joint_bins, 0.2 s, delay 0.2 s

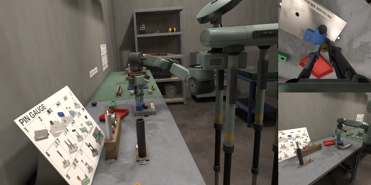R joints 66 99 -68 124 -69 102 -157, 590 -15 94, 1 1 -100, -63 78 0, 24. Torso joints 609. Base. Camera 371 1189 446, 17 -95 -25, -99 -16 -7

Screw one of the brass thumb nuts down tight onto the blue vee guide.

127 127 126 128 127 128 128 29 128 128 128 128
